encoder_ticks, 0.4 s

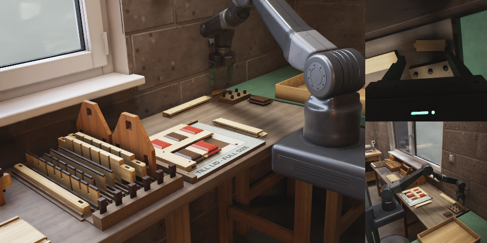R joints 22 70 38 2 65 -13, 726 -333 874, 13 -1 -99, -17 -99 -1, 85. Torso joints 484. Base. Camera -434 1043 1359, 67 -66 -35, -71 -70 -6
2300,2843,2483,2073,2784,1898,85,484,0,0,2048

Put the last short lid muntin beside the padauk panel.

2307,2873,2421,2066,2811,1933,85,484,0,0,2048
